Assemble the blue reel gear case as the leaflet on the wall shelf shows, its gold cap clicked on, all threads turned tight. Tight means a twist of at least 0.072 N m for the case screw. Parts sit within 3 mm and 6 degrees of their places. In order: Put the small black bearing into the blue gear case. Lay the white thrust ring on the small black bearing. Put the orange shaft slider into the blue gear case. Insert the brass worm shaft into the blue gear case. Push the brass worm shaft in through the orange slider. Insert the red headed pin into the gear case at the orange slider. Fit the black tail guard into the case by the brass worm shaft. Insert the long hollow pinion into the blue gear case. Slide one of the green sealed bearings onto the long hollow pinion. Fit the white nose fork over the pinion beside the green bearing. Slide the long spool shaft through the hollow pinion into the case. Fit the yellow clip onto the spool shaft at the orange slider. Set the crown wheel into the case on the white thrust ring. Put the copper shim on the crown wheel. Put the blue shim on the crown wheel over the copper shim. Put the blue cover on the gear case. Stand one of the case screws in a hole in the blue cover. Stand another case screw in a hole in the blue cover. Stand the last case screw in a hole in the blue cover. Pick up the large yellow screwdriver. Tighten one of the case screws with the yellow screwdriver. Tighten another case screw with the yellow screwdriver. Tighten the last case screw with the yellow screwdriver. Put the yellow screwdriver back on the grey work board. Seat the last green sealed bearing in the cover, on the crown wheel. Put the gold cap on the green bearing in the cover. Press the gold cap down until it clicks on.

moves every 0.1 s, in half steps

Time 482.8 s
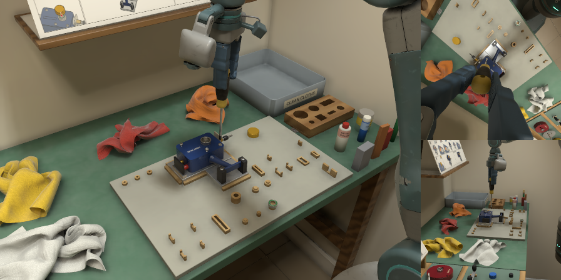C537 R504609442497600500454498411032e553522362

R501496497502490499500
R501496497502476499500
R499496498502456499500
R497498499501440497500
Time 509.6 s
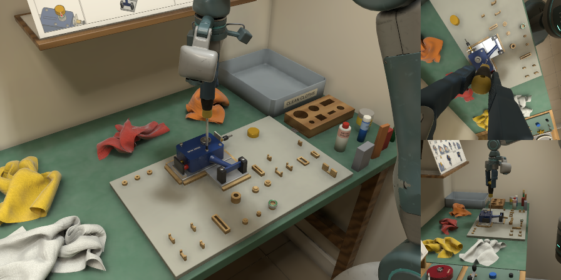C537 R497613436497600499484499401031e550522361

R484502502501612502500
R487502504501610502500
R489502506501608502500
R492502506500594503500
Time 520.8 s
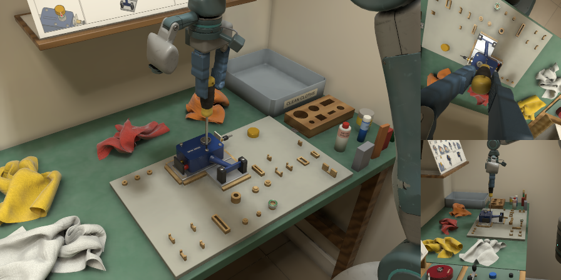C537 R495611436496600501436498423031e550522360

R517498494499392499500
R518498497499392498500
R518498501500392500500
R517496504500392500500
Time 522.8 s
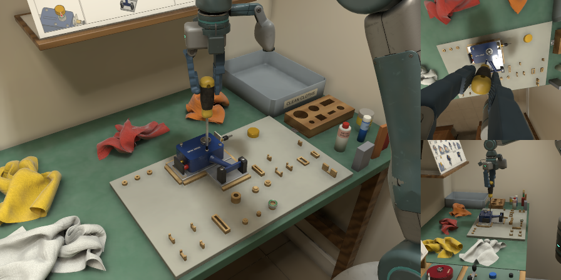C537 R501613441501600497600499505031e548525366

R502502482500600500500
R499502480498608498500
R495502481498610500500
R494502483498610501500
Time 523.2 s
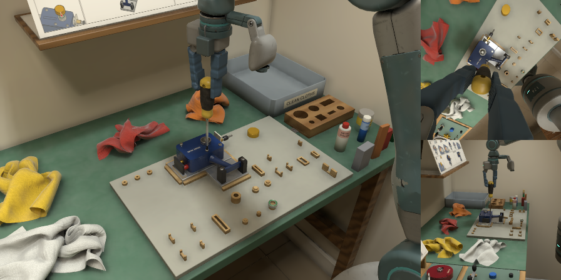C537 R500613438500600497581498441031e550523363

R491502484498612501500
R488502486499612501500
R486502489499610502500
R486502493499610502500
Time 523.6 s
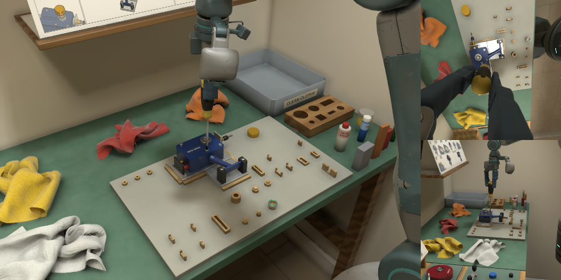C537 R498613436497600498504498400031e550522361

R484502496500610502500
R484502499500612500500
R484502502500612500500
R487502506501610502500
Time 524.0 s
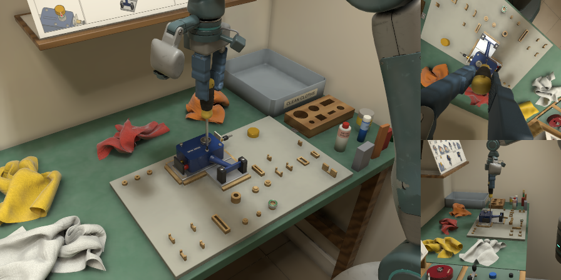C537 R494613436498600501431499428031e549522361

R491502507501606502500
R492502506502592501500
R494502506502574501500
R499502502502542501500
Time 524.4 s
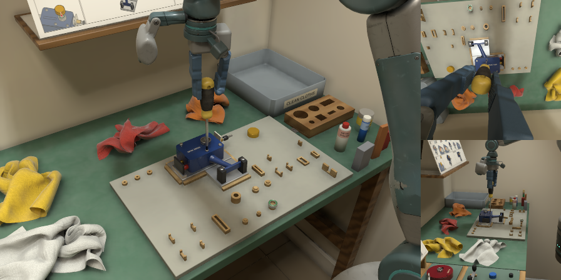C537 R493613438499600503402499480031e548523362

R500502500500516502500
hold
R500502498500500500500
hold
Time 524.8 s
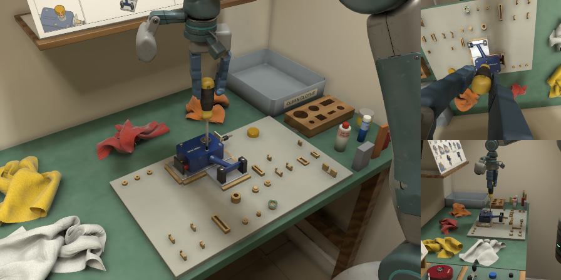C537 R493613438498600503402499483031e548523362

hold
R500496498500494500500
R501490496500486500500
R503488493500466500500
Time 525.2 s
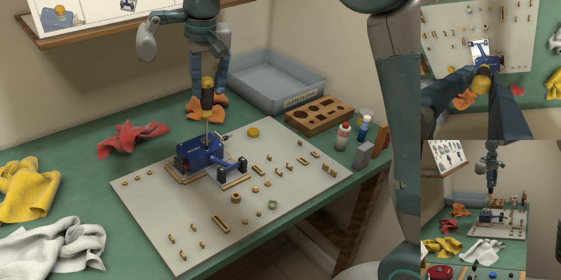C537 R493613438498600502402499478031e548523361

R507490489500442500500
R512496489500418500500
R515498491500402500500
R516496494500394500500
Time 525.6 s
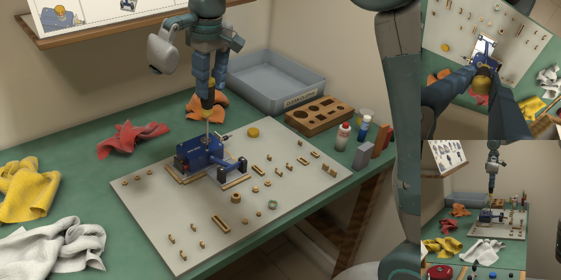C537 R495612436497600501436498424031e549522360

R517496494500392500500
R518498497499392498500
R517498499499392498500
R515498505500390500500
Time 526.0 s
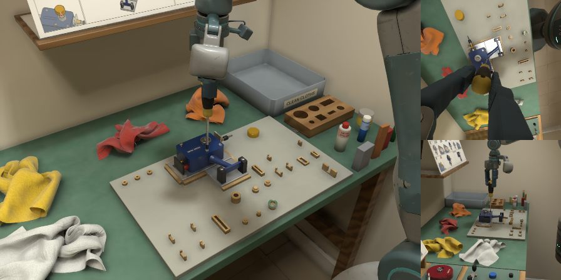C537 R498612436497600497509498400031e551522361

R514498508500390500500
R513498509500392500500
R511496511501392498500
R508496513503390499500
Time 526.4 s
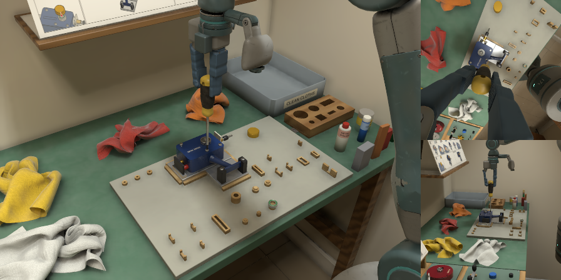C537 R500612438499600496571497429031e550523363

R504496513501390501500
R502498513500392500500
R499498513500394500500
R496498511502408500500
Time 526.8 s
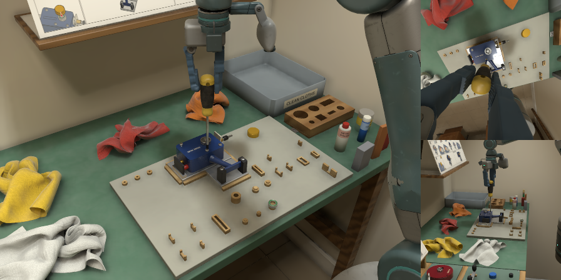C537 R501612442502600496600498501031e549525366

R496498506502430500500
R498496502502460500500
R500498500
R501504498499502502500
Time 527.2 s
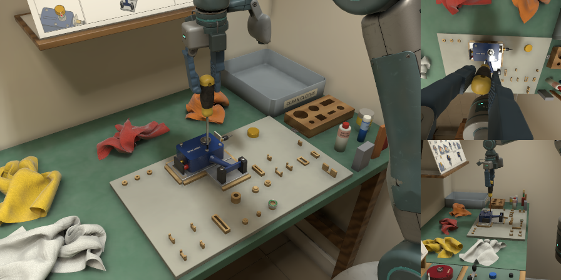C537 R500612443503600497594498534031e548525366

R501510498499506502500
hold
hold
R501502496501502498500
hold
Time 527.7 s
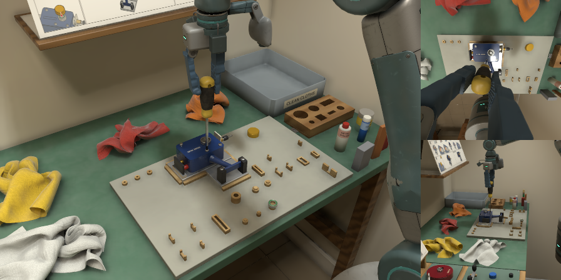C537 R500613443502600497595499531031e548525367

hold
R502502492500526500500
R504504489500556500500
R504504484498584500500
